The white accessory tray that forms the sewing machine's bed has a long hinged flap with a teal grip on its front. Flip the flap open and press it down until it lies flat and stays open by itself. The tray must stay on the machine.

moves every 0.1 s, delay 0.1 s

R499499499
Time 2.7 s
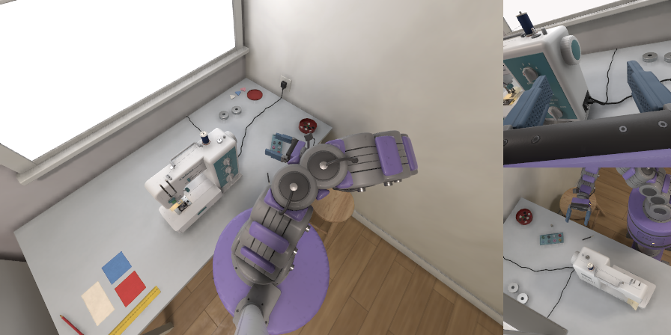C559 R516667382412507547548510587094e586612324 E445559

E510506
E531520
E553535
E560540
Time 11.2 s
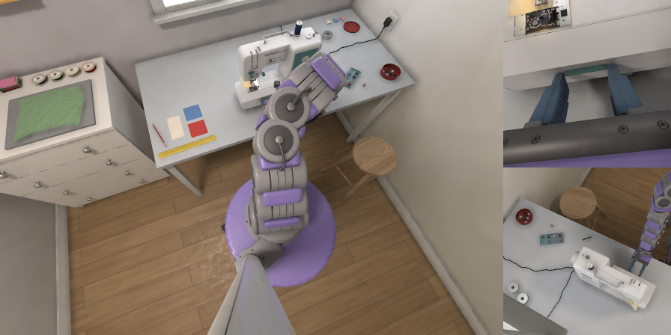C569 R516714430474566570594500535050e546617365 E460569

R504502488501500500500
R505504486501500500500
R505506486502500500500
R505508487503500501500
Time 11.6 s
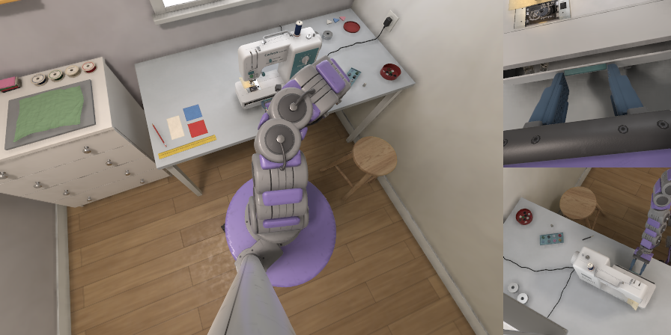C569 R517715426473563573594500535050e550620362 E460569

R504510488503500501500
R503511490503500501500
R502511493503500501500
R502510494502499501500
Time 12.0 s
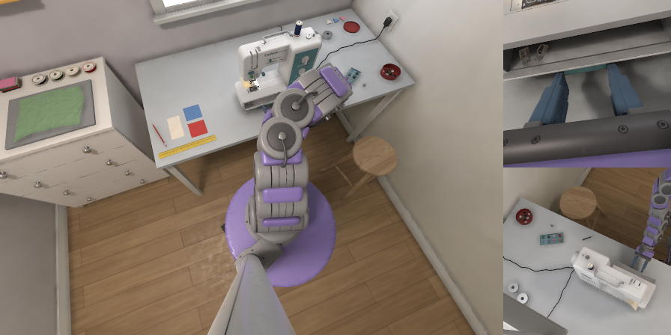C569 R519719423472557577594500534050e553627359 E460569

R501508496501499500513
hold
hold
R501498498500500500500
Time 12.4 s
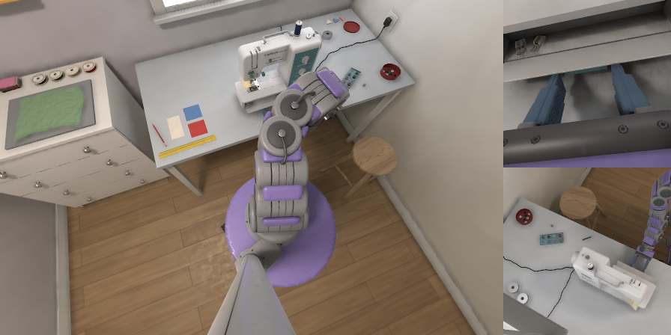C569 R519723421471555578594500535063e554632360 E460569

hold
R503496493499500499500
R505492488498500499500
R503486491496500499500
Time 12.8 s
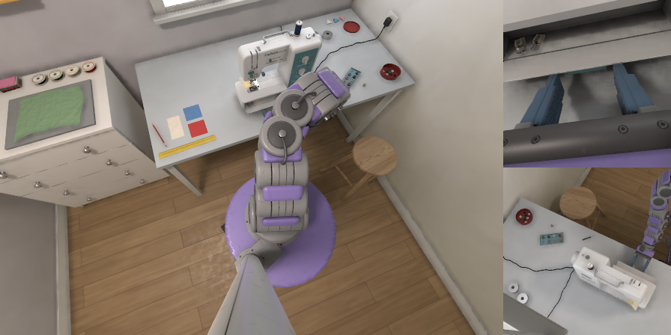C569 R520722420471555578594500535063e555631358 E460569

R499481499495500498500e502477498
R496479507495500498500
R495480513496500498500
R494491513496500498500
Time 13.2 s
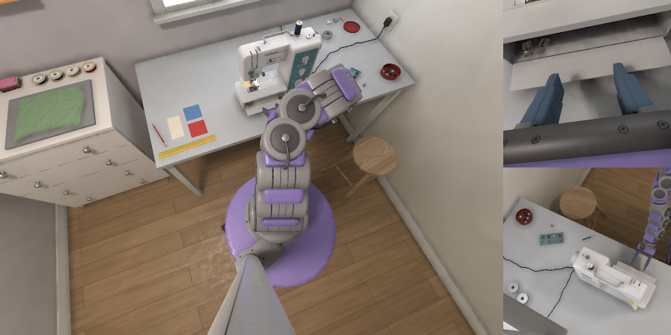C569 R520715420472561575594500535063e556623356 E460569

R495500512497500499500
R496508507
R498511503
R499511500
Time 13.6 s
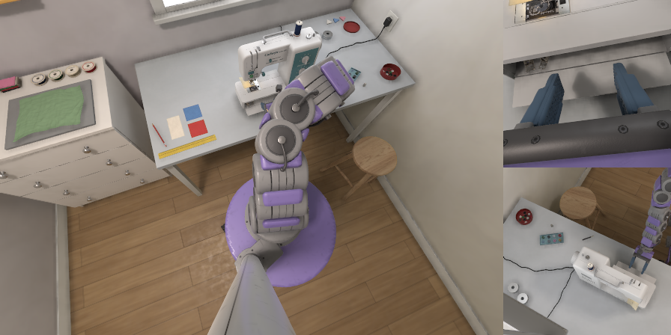C569 R518715425473565571594500535063e551619361 E460569

R500509499
R501506499
R500502499
hold
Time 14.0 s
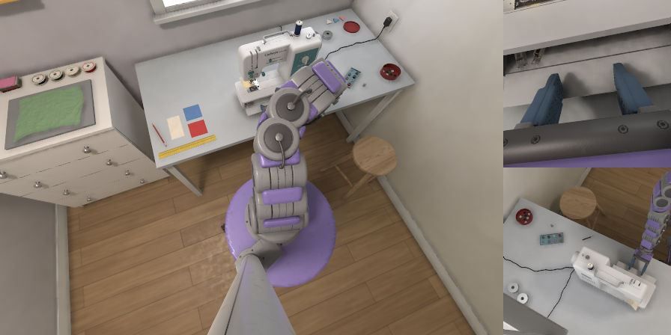C569 R518720426473565572594500535063e548623363 E460569

R500501499
hold
hold
R500495498
R501489496500500499531
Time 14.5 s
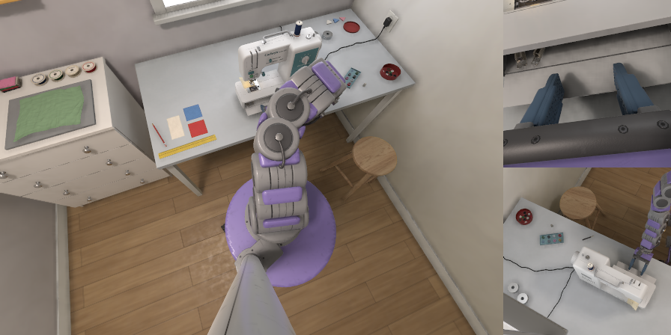C569 R518720426473564572594500535063e548623364 E460569

R503478492501500500500
R505470485502500501500e524482480
R508467478502500501500e530481475
R509468474502499501500e532483472
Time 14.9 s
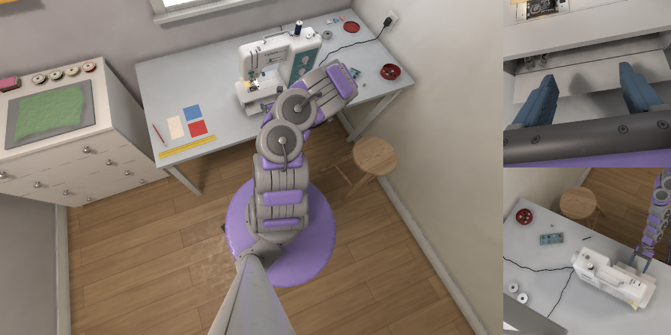C569 R520710421473563573594500534085e558616354 E460569

R508475474
R507482479
R502489487
R501495495500500500500
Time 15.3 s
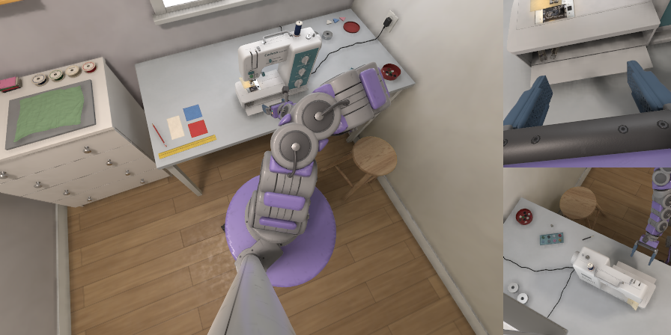C569 R523702413473562574594500535094e565612347 E460569

hold
hold
hold
hold
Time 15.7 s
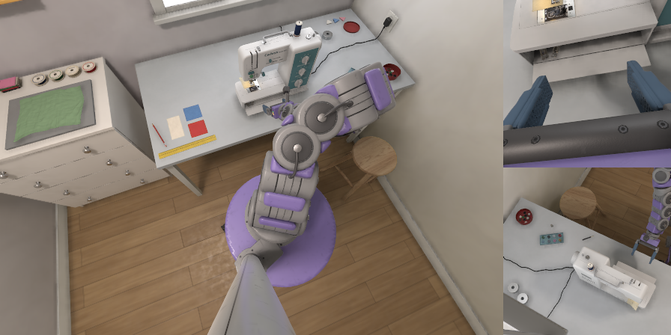C569 R523701412473562574594500535094e566611346 E460569

hold
hold
hold
hold
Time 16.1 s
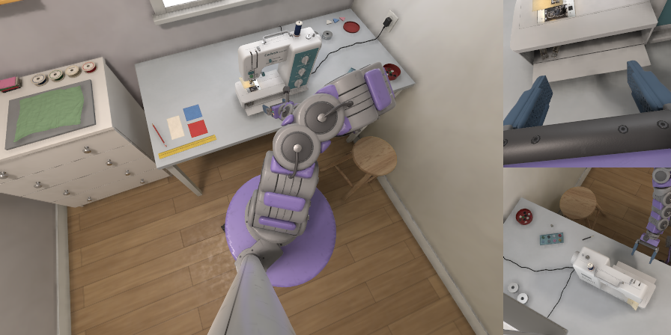C569 R523701412473562574594500535094e566611346 E460569

hold
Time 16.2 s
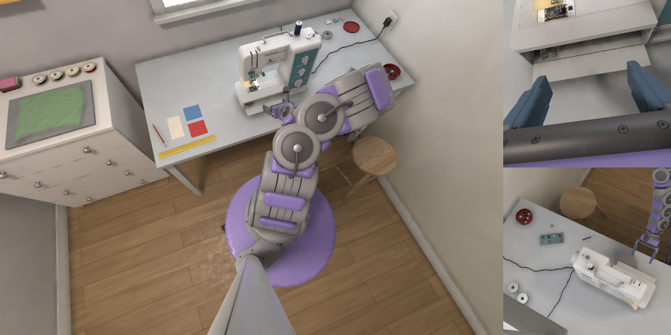C569 R523701412473562574594500535094e566611346 E460569

hold
hold
hold
hold
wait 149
done
